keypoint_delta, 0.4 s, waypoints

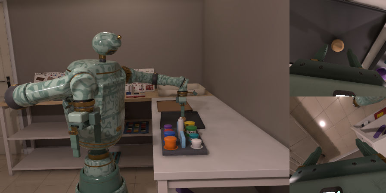R -197 298 746, 1 100 -1, 36 0 93, 110. L 237 425 1575, 1 100 0, -14 1 -99, 62. Base. Camera 490, -1 19 98, 100 4 0

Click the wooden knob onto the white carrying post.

R500500500 L498539500 B500500500
